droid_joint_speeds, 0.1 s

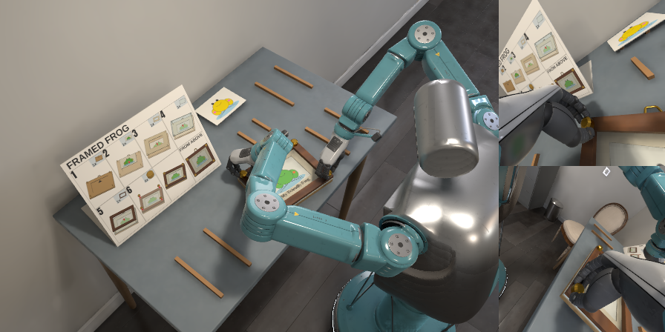R joints 126 29 -119 122 93 -28 8, 407 -7 48, 0 0 -100, 13 99 0, 16, tips 16 31 124, 23 62 125, 6 63 125. L joints 116 31 -110 100 60 -77 98, 613 166 49, 0 0 -100, -92 -38 0, 18, tips 16 -29 124, 24 -62 125, 6 -62 125. Torso joints 189. Base. Camera 43 808 1234, 39 -46 -80, -77 -64 -1

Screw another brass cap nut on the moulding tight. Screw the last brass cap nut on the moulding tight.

[-0.05, 0.03, 0.14, 0.39, -1.62, -0.57, 2.38, 0.98, 0.000, 0.000, 0.000, 0.000, 0.000, 0.000, 0.000, 0.000, 0.000, -0.02, 0.31, 0.02, 0.13, -0.06, 0.63, -0.96, 0.97, 0.000, 0.000, 0.000, 0.000, 0.000, 0.000, 0.000, 0.000, 0.000, -0.001, 0.000, 0.000, 0.00]
